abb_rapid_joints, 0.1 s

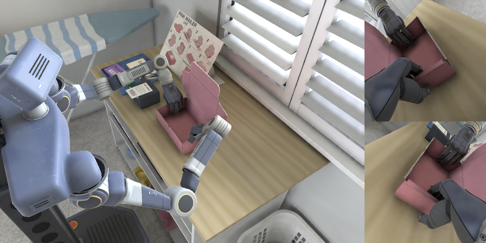R joints 18 59 -49 62 74 -87 -60, 558 -55 785, 0 0 -100, 3 100 0, 25, tips 15 27 124, 21 67 125, 4 67 125, -12 68 122, -28 70 110. L joints 33 63 -50 58 81 -95 -74, 562 189 791, 1 1 -100, 0 100 1, 5, tips 15 -40 122, 21 -59 124, 5 -60 124, -12 -61 123, -28 -61 109. Torso joints 444. Base. Camera 86 -719 1773, 35 60 -72, 86 -52 -1
T_ROB_R: MoveAbsJ [18.1,59.5,-48.8,62.2,74.3,-86.8,-59.6], vmax, fine, tool0;
T_ROB_R: g_MoveTo 24.9;
T_ROB_R: Set_thumb [14.9,26.9,123.9];
T_ROB_R: Set_index [20.7,66.8,125.5];
T_ROB_R: Set_middle [4.0,66.7,125.1];
T_ROB_R: Set_ring [-12.1,68.2,121.5];
T_ROB_R: Set_little [-27.5,69.7,109.5];
T_ROB_L: MoveAbsJ [32.7,62.5,-50.2,58.4,80.6,-94.9,-74.3], vmax, fine, tool0;
T_ROB_L: g_MoveTo 4.7;
T_ROB_L: Set_thumb [15.1,-40.0,122.1];
T_ROB_L: Set_index [20.8,-59.4,124.4];
T_ROB_L: Set_middle [4.9,-60.0,123.8];
T_ROB_L: Set_ring [-12.5,-61.1,122.9];
T_ROB_L: Set_little [-27.9,-60.8,109.5];
Set_torso [443.7];
Set_base [0.0,0.0,0.0];

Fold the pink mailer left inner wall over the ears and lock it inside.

T_ROB_R: MoveAbsJ [17.9,61.2,-47.9,62.8,74.9,-88.5,-58.0], vmax, fine, tool0;
T_ROB_R: g_MoveTo 25.2;
T_ROB_R: Set_thumb [15.1,26.7,123.9];
T_ROB_R: Set_index [20.8,66.5,125.9];
T_ROB_R: Set_middle [4.0,66.8,125.1];
T_ROB_R: Set_ring [-12.1,68.3,121.5];
T_ROB_R: Set_little [-27.6,69.3,109.5];
T_ROB_L: MoveAbsJ [32.7,62.4,-50.3,58.3,80.5,-94.8,-74.3], vmax, fine, tool0;
T_ROB_L: g_MoveTo 0.0;
T_ROB_L: Set_thumb [17.0,-53.0,117.1];
T_ROB_L: Set_index [20.4,-52.0,122.0];
T_ROB_L: Set_middle [5.0,-54.9,122.5];
T_ROB_L: Set_ring [-12.4,-59.9,122.5];
T_ROB_L: Set_little [-28.1,-60.1,109.4];
Set_base [0.0,-0.1,0.0];
